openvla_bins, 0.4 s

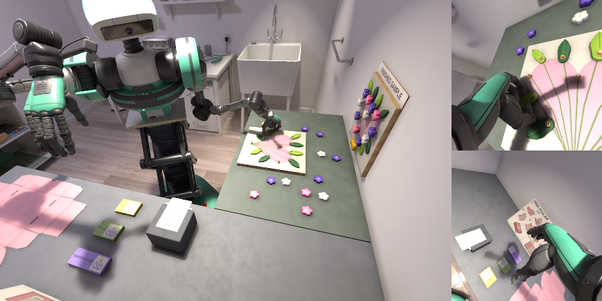R -361 -37 506, 7 76 65, 19 63 -75, 96, tips 15 -12 123, 21 106 124, 4 106 125, -13 107 122, -28 104 102. L 229 -86 1073, -3 78 62, -91 23 -34, 12, tips 17 -28 107, 18 -65 108, 7 -45 63, -10 -43 56, -22 -42 51. Base. Camera 667, -7 -76 -65

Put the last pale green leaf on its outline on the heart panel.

128 128 128 128 128 128 255 128 128 128 128 128 128 128 128 128 128 128 128 128 128 128 128 128 128 128 128 128 32 128 132 129 127 122 130 128 128 128 128 128 128 128 128 128 128 128 128
